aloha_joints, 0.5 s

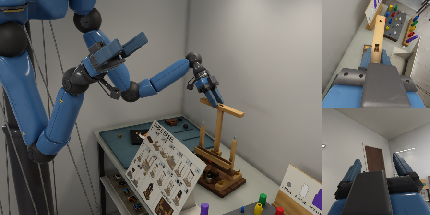R joints 8 10 144 -1 -28 0, 528 -278 765, 80 -11 59, -14 -99 0, 94. L joints 30 23 101 35 -94 -43, 621 375 384, 63 -30 -71, -43 -90 0, 29. Torso joints 830. Base. Camera 892 -984 943, -34 85 -40, 92 38 3
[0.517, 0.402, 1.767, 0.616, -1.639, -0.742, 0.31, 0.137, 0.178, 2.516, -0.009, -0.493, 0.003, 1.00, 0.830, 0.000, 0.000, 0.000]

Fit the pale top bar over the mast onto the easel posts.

[0.516, 0.390, 1.749, 0.612, -1.615, -0.760, 0.00, 0.137, 0.178, 2.516, -0.009, -0.493, 0.003, 1.00, 0.831, 0.000, 0.000, 0.000]
